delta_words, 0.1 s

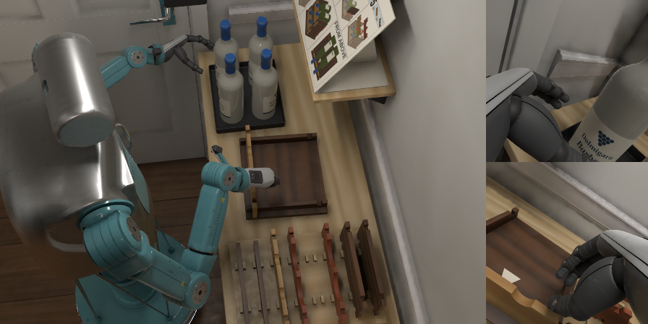R 45 1535 733, 2 98 21, 99 -4 11, 23, tips 15 28 125, 24 66 125, 7 65 125. L -123 1549 1177, 88 41 -26, -28 0 -96, 87, tips 15 4 124, 21 -98 126, 4 -98 125. Base. Camera 1671, 0 89 46, 100 0 0

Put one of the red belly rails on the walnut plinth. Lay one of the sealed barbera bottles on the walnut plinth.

R right 18 up 13 near 46 tipnear 2 open 1t500500500i500500500m500500500 L right 0 open 1t500500501i500500500m500501500 B500500500
